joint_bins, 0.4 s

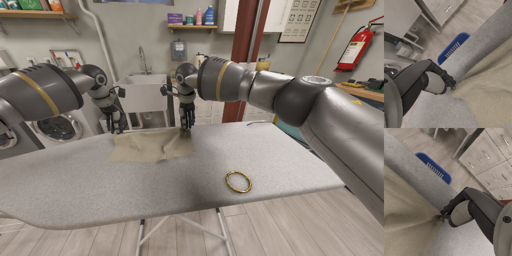R joints 136 16 -95 62 -90 84 -133, 803 -45 923, -43 1 -90, 90 -2 -43, 0, tips 12 28 104, 19 38 104, 3 36 105, -11 38 102, -23 40 92. L joints 132 34 -86 64 85 -87 29, 810 212 922, -44 1 -90, -90 2 44, 0, tips 14 -34 105, 21 -42 105, 5 -41 106, -10 -38 102, -23 -40 92. Torso joints 97. Camera 355 -13 1200, 84 -12 -53, -14 -99 0

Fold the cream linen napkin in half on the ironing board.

120 107 129 78 134 133 99 0 128 128 128 128 128 128 128 128 128 128 128 128 128 128 128 123 104 128 78 132 124 102 0 128 128 128 128 128 128 128 128 128 128 128 128 128 128 128 128
